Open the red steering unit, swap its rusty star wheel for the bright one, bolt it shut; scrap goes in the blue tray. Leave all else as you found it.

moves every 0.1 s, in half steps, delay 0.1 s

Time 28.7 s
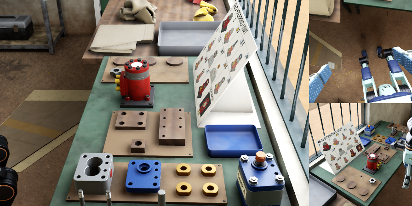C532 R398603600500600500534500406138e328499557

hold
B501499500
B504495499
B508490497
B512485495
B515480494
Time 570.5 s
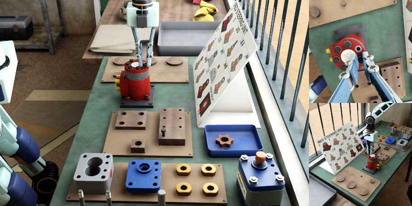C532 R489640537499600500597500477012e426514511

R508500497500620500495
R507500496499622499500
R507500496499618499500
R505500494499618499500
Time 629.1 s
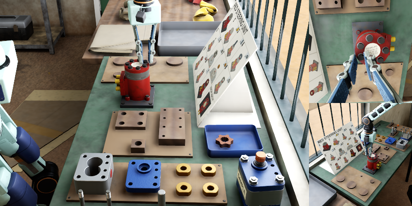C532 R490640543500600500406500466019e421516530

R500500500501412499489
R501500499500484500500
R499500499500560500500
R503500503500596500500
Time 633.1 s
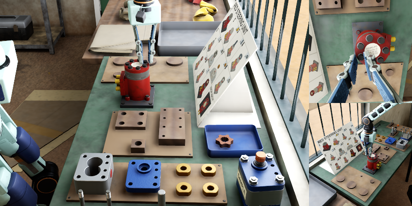C532 R490640542500600500409500458019e421516530

R500498500501426499500
R500500500501456499500
R501500499500486500500
hold
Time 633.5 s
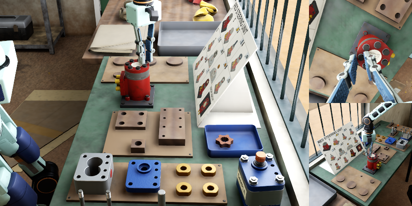C532 R490639542500600500424500435019e422515527

R500500500
R500500500500506500490
R500500500500532500500
R500500500500560500500
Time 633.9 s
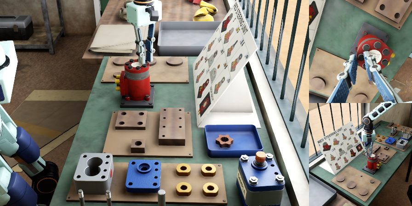C532 R489639542499600500418500443015e421515528

R502500504500582500500
R502500504500582500505
R502500504500518500500
R503500503500444497500
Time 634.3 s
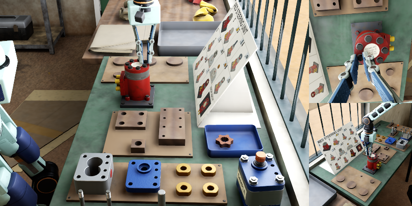C532 R490640543500600500403500475019e420516531

R500500500501406499500
R500498497501410499489
R501500499500482500500
R501500501500560500500
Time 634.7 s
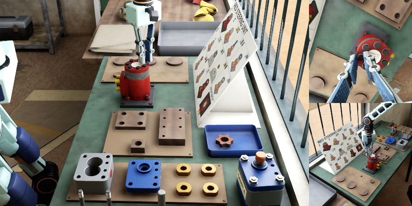C532 R489640542500600500422500438014e421515527

R503500503499598501500
R503500503500592500505
R503500503500520500500
R501500501500442500500
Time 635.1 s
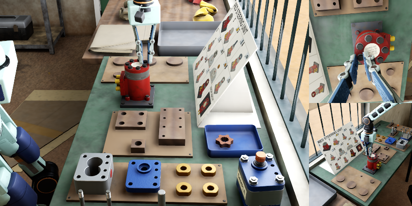C532 R490639542500600500402500481019e420516531

R500500500500406500500
R501498499501412499490
R500500500501486499500
R500500500500562500500
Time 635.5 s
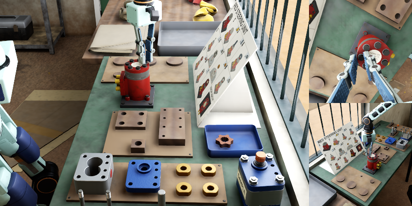C532 R489640542500600500421500438013e421515527

R502500504500596500500
R502500504500590500506
R502500504500520500500
R503500503500444500500
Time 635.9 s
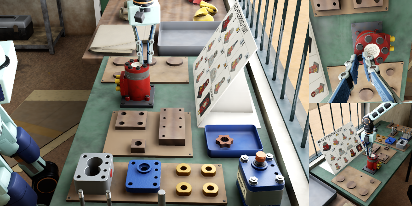C532 R490639542500600500402500480019e420516531

R500500500500408500500
R501498499501412499490
R500500500501484499500
R501500499500560500500
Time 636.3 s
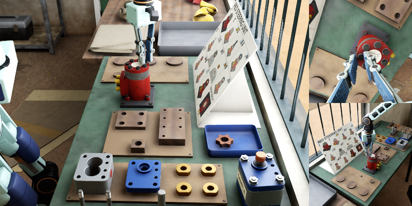C532 R489640542500600500417500444014e421515527

R503500503499596501500
R503500503500590500505
R503500503501520499500
R501500501500444500500
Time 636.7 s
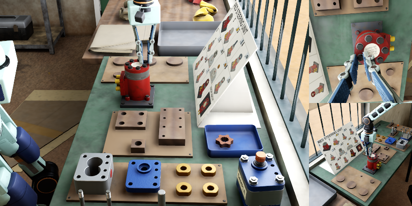C532 R490640543500600500404500473019e420516531

R500500500499408499500
R500498500501414499489
R500498500500484500500
R501500499500560500500
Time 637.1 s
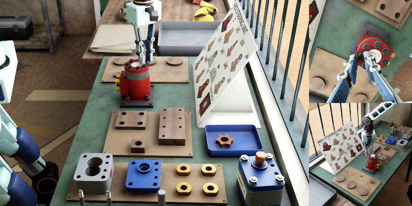C532 R489639542500600500417500444013e421515527

R503500503500596500500
R503500503500590500506
R503500503500520500500
R501500501501442499500
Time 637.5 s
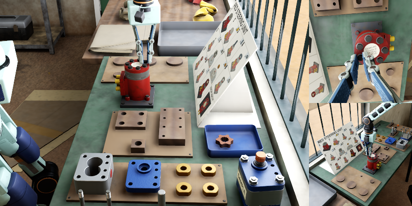C532 R490639542500600500402500480019e420516531

R500500500500408500500
R501500499500416500490
R500500500500482500500
R501500501501560499500
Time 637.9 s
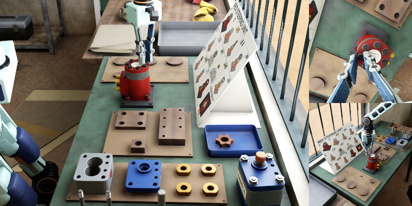C532 R489640542499600500421499438014e422515527

R503500503500596500500
R503500503500588500505
R503500503499520499500
R501500501500444497500
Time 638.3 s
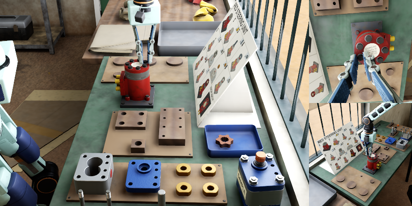C532 R490640543500600500402500480019e420516531

R500500500501408499500
R500498497500414500490
R501500499500484500500
R500500500500560500500
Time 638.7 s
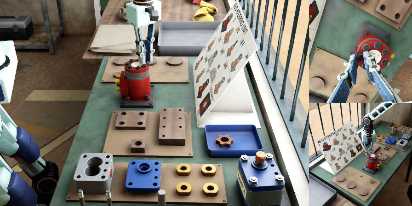C532 R489639542500600500417500444013e421515527

R503500503500596500500
R503500503500592500506
R503500503500522500500
R501500501500442500500
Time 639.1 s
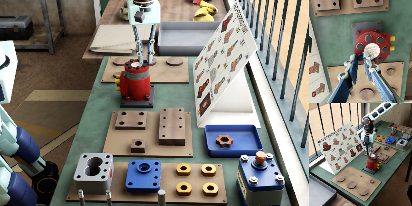C532 R490640542500600500403500474019e420516531

R500500500501406499500
R500498500501412499490
R500500500500484500500
R500500500500560500500
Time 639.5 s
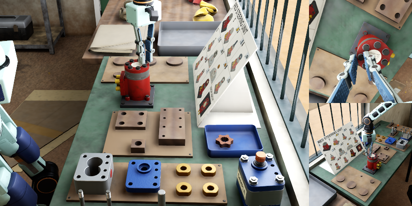C532 R489640542500600500417500444014e421515527

R503500503500596500500
R503500503500590500505
R503500503500518500500
R501500501500442500500
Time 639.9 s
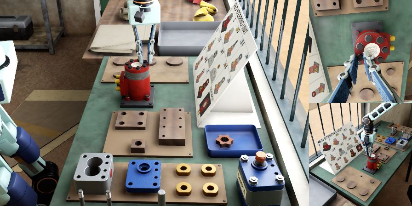C532 R490639542500600500402500480019e420516531

R500500500500408500500
R501500499501414499490
R500500500500482500500
R500500500500560500500
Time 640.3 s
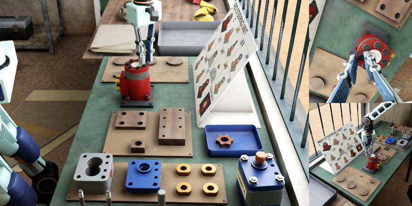C532 R489640542500600500422500438014e422515527

R503500503500598500500
R503500503500590500506
R501498501499518499500
R501498501500446497500
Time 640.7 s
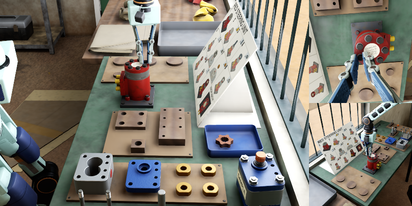C532 R490639542500600500402500480020e420516531

R500500500500420500500
R501500499500426500500
R500500500500456500500
R500500500500484500500
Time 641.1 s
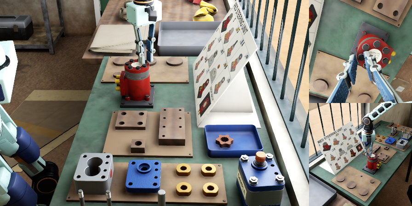C532 R490639542500600500424500435020e421515527

hold
hold
R500500500500532500489
R500500500500564500500
